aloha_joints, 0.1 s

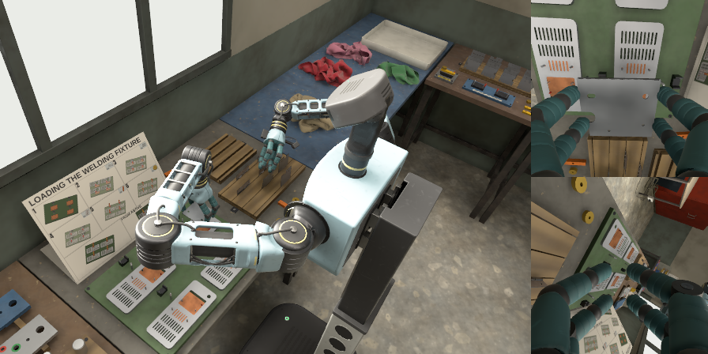R joints 52 68 -69 99 -43 75 62, 381 -174 160, -30 82 -48, -49 30 82, 14, tips 19 -15 131, 19 15 131, -19 15 131, -19 -15 131. L joints 94 44 -100 113 -90 81 70, 428 131 158, 0 -3 -100, 100 3 0, 72, tips 19 43 131, 19 -45 131, -19 -40 131, -19 43 131. Torso joints 766. Base. Camera -126 741 1139, 35 -62 -70, -81 -57 10
[1.635, 0.773, -1.743, 1.968, -1.573, 1.405, 1.223, 0.65, 0.019, 0.043, 0.131, 0.019, -0.045, 0.131, -0.019, -0.040, 0.131, -0.019, 0.043, 0.131, 0.906, 1.185, -1.210, 1.728, -0.750, 1.312, 1.089, 0.12, 0.019, -0.015, 0.131, 0.019, 0.015, 0.131, -0.019, 0.015, 0.131, -0.019, -0.015, 0.131, 0.766, 0.000, 0.000, 0.000]

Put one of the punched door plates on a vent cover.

[1.607, 0.984, -1.777, 1.944, -1.613, 1.388, 0.980, 0.52, 0.019, 0.040, 0.131, 0.019, -0.040, 0.132, -0.019, -0.037, 0.131, -0.019, 0.039, 0.131, 1.037, 1.231, -1.221, 1.879, -1.099, 1.435, 1.043, 0.12, 0.019, -0.015, 0.131, 0.019, 0.014, 0.131, -0.019, 0.015, 0.131, -0.019, -0.015, 0.131, 0.766, 0.000, 0.000, 0.000]
